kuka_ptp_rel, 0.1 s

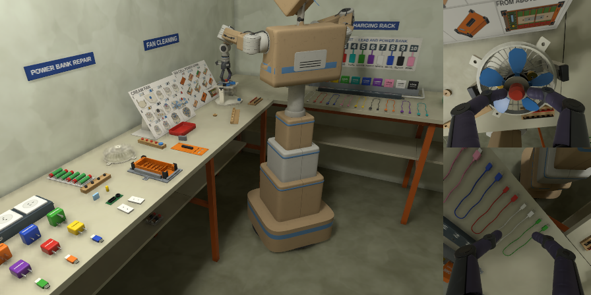R joints 114 43 -116 129 -72 8 84, 310 -280 1047, 0 0 -100, 1 100 0, 52, tips 0 -35 146, 0 34 147. L joints 98 16 -122 51 -71 24 -102, 512 287 1002, 1 0 -100, 65 -76 0, 30, tips 0 24 130, 0 -23 130. Torso joints 614. Base. Camera -1593 913 1587, 86 -23 -46, -28 -96 -4

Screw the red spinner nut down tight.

R: PTP_REL {A1 0.06, A2 0.02, A3 0.02, A4 0.02, A5 -0.03, A6 0.07, A7 0.00}
L: PTP_REL {A1 -0.67, A2 -0.34, A3 1.69, A4 -1.65, A5 -1.50, A6 -1.03, A7 10.77}
L: GRIP(30.3)
